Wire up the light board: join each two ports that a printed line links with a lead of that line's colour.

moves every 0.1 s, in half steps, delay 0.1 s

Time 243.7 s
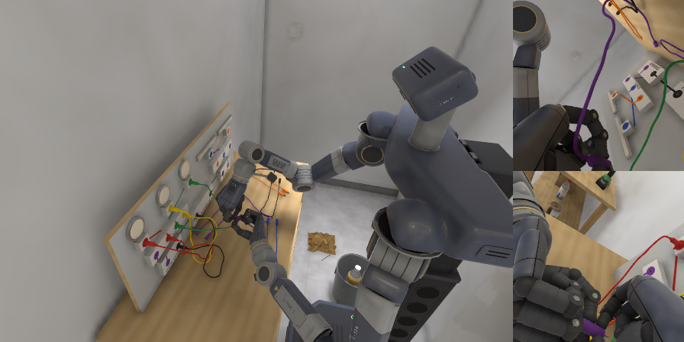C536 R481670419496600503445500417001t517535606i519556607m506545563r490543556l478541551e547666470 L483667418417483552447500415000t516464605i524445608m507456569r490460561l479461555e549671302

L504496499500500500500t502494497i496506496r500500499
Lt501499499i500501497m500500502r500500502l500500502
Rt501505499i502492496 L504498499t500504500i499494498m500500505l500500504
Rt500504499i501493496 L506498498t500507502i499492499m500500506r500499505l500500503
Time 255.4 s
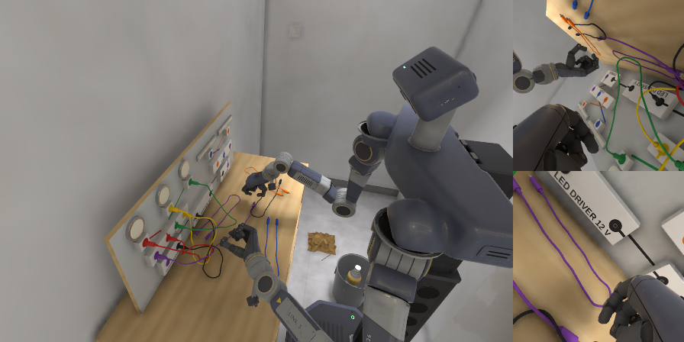C536 R499704486503599514402500518010t517529607i518565608m506543574r490541566l479540559e591687459 L479664400414486550453480414006t518469605i518440606m506456573r490460565l479461559e550655286

L536480524533506492500t500503502i499495502m500500501r500500501l500500501
L526486516523504494500
L517490510515504497500
L509494506
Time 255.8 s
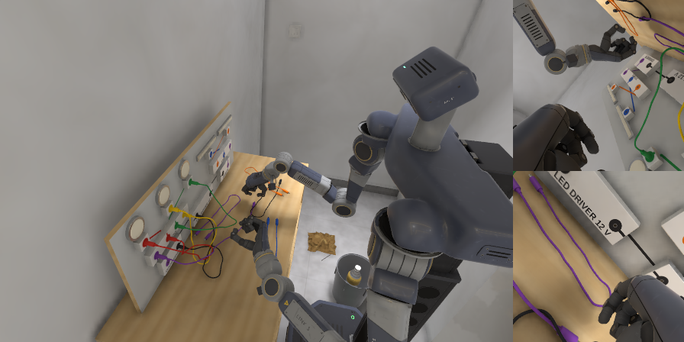C536 R499704486503599514402500518010t517529607i518565608m506543574r490541566l479540559e591687459 L485660403415481550450499414011t518472606i518435608m506457574r490460566l479461559e557664290

L504498502502500499500
hold
hold
hold
R506500505500504500500t500503500i500497500
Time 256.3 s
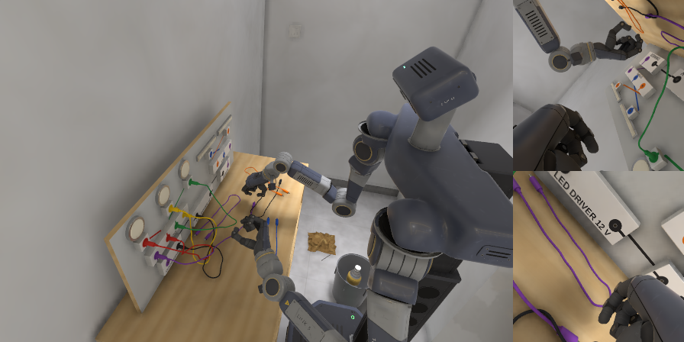C536 R499704486503599514402500518010t517529607i518565608m506543574r490541566l479540559e591687459 L485660404415481550450500414011t518472607i517435608m506457574r490460566l479461559e557664291

R511504509500508500500t501503499i500498499
R516506516498514501500t500502500i500498500
R522506521498518501500t500501499i500498499
R524504524500522500500t500501500i500499500
